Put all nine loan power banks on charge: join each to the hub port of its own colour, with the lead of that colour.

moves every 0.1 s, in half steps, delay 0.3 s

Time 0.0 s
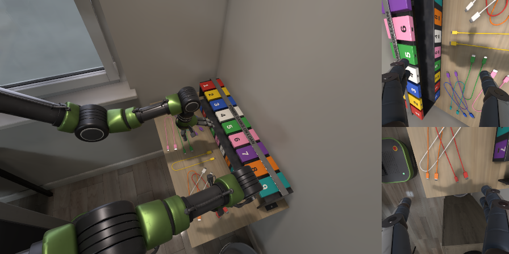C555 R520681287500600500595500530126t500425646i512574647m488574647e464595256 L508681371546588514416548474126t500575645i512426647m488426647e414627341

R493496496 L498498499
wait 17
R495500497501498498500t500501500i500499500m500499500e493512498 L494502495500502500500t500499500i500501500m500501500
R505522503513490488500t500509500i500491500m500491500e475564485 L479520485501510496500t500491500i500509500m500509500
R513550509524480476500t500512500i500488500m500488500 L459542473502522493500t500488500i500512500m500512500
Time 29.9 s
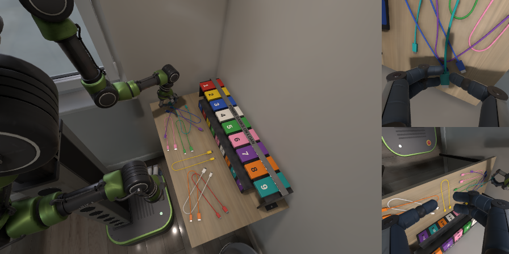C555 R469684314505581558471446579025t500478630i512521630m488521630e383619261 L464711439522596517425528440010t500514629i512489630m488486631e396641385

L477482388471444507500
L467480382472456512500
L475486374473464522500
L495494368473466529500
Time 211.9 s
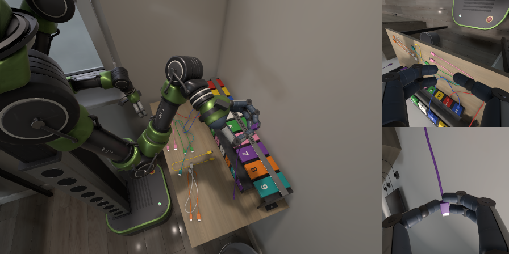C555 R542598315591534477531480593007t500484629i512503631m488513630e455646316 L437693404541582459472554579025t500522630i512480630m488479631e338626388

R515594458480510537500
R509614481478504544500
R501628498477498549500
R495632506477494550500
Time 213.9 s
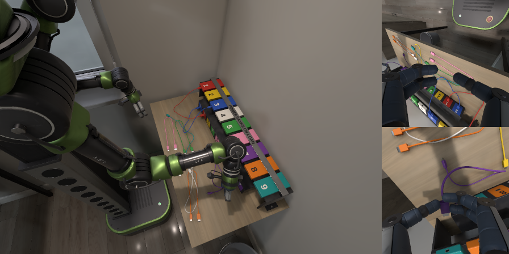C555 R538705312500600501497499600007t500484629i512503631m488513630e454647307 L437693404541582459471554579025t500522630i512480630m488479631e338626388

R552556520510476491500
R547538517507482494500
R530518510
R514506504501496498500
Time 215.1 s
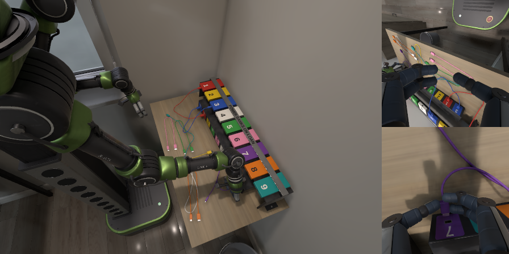C555 R549723317503600508472493596007t500484629i512503631m488513630e461645309 L437693404541582459472554579025t500522630i512480630m488479631e338626388

R512490507
R512494505
R507498504
R507498504
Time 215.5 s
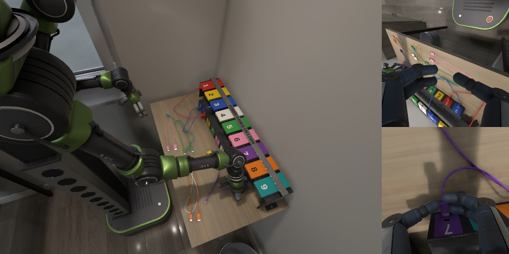C555 R550722318501600507469493595007t500484629i512503631m488513630e463644310 L437693404541582459472554579025t500522630i512480630m488479631e338626388

R507500502
R507502502
R504502501
R504500501
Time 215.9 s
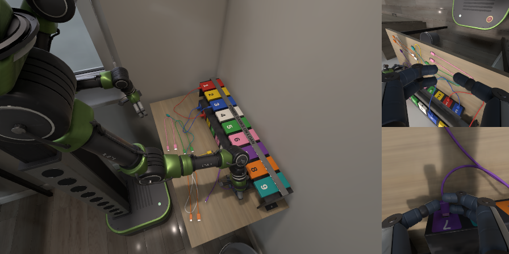C555 R552722319500600507469493595007t500484629i512503631m488513630e465643310 L437693404541582459472554579025t500522630i512480630m488479631e338626388

R504498501
R505498503
R507498504501500496500
R509496503503500489500
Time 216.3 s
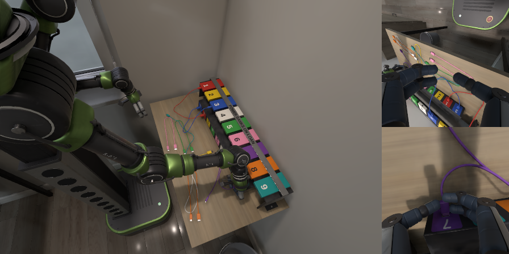C555 R553723319500600507469493595007t500484629i512503631m488513630e467643311 L437693404541582459472554579025t500522630i512480630m488479631e338626388

R509496503506500484500
R512496505505498482500
R514496506508496483500
R515494508506494484500
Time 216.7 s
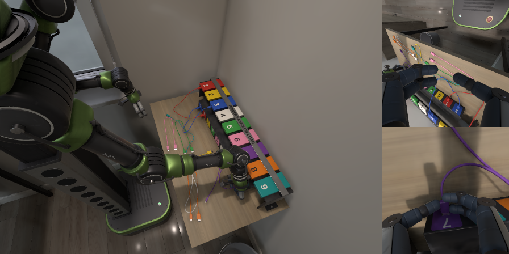C555 R553723319505600508468494595007t500483629i512503630m488513631e465644310 L437693404541582459472554579025t500522630i512480630m488479631e338626388

R517494508505490488500
R517494509502488493500
R519496509501488496500
R517498509501490498500
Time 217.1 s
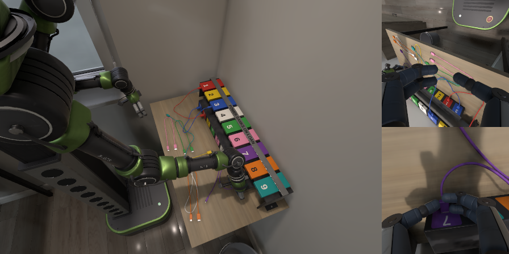C555 R554723320513599512465493593007t500483629i512503630m488512630e460645309 L437693404541582459472554579025t500522630i512480630m488479631e338626388

hold
R515494508
hold
hold
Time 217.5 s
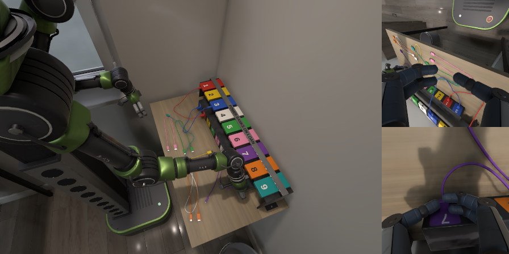C555 R555723320513598513460493591007t500483629i512503630m488512630e460645309 L437693404541582459472554579025t500522630i512480630m488479631e338626388

hold
hold
hold
R508494506
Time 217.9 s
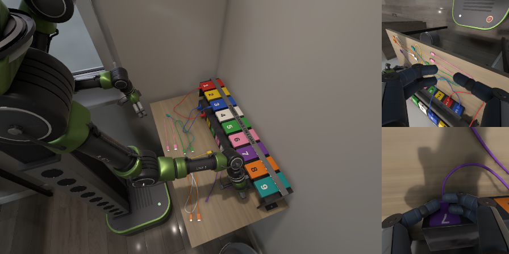C555 R555723320513598513460493591007t500483629i512503630m488512630e460645309 L437693404541582459472554579025t500522630i512480630m488479631e338626388

R503494503t500504498m500498499
R501496502t500502499i500501500m500500499
R499496502t500501499i500507500m500502500
R499496502t500497500i500513500m500507501
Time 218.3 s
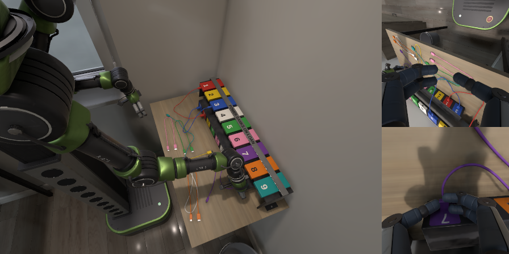C555 R555722320513598513460493591007t500483629i512503630m488511630e460645309 L437693404541582459472554579025t500522630i512480630m488479631e338626388

Rt500497500i500515500m500508501
Rt500497500i500514500m500506501
Rt500498500i500507500
Rt500499500i500502500
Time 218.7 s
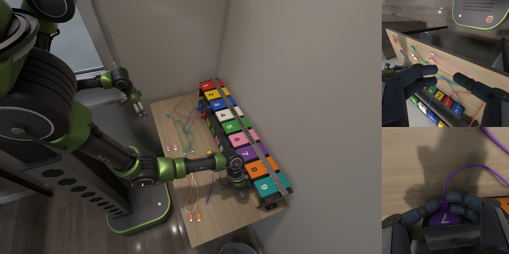C555 R555722320514598513459493591017t500481629i512513630m488516630e459646308 L437693404541582459471554579025t500522630i512480630m488479631e338626388

R498496501
R496486499495504504500t500501500
R494474500490506507500t500499500i500501500m500501500
R494460500486510510500i500501500
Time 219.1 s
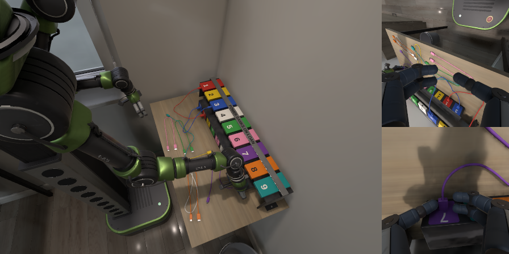C555 R555722320514598513459493591024t500479629i512520630m488519631e459646308 L437693404541582459471554579025t500522630i512480630m488479631e338626388

R494454500484512511500t500499500
R494464500488510508500m500501500
hold
hold
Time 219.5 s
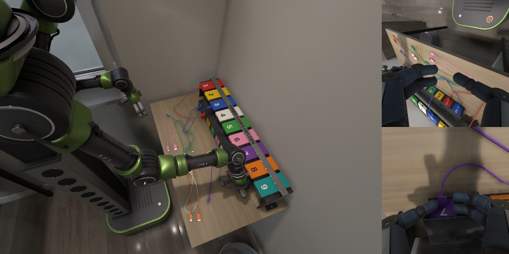C555 R554716320509599506464498593025t500478630i512521630m488520631e461645310 L437693404541582459472554579025t500522630i512480630m488479631e338626388

hold
hold
hold
hold
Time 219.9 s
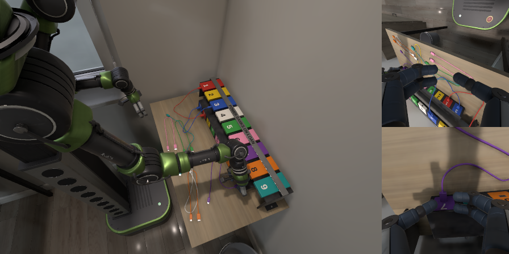C555 R554714320507600502466500594025t500478630i512521630m488521631e462644311 L437693404541582459472554579025t500522630i512480630m488479631e338626388

hold
hold
R493466496
R483434492500502500500
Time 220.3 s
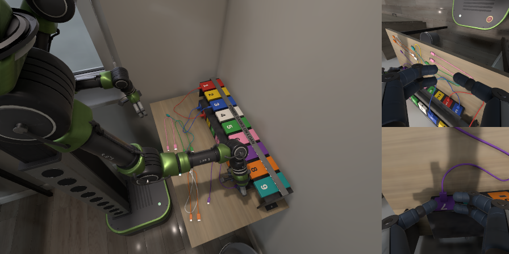C555 R554714320507600502466500594025t500478630i512521630m488521631e462644311 L437693404541582459472554579025t500522630i512480630m488479631e338626388

R481422493501520502500
R482432495499542502500
R484444496499560502500
R486450496501566502500
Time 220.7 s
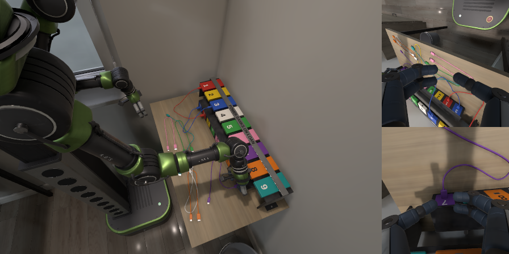C555 R552706319507600502469500595025t500478629i512521630m488521631e460645310 L437693404541582459472554579025t500522630i512480630m488479631e338626388

R483452492503566497500
R478454490505560488500
R469454488511554474500
R463458486516548462500
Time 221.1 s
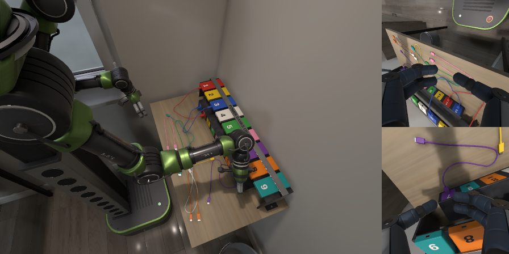C555 R549697318508600500507499600025t500478629i512521630m488521631e464644311 L437693404541582459472554579025t500522630i512480630m488479631e338626388

R458464483521546456500
R456468484523548458500
R458476483529552462500
R459482483530554468500
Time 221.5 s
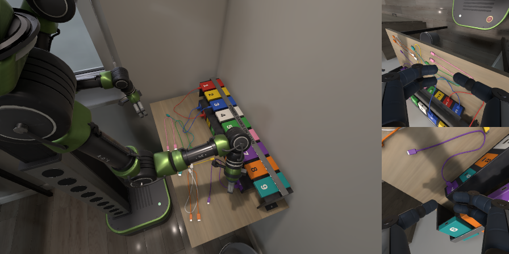C555 R544689316528596503536487592025t500478629i512521630m488521631e453647308 L437693404541582459472554579025t500522630i512480630m488479631e338626388

R461488482534554473500
R464490484536556479500
R464492485537558483500
R467494487536558487500
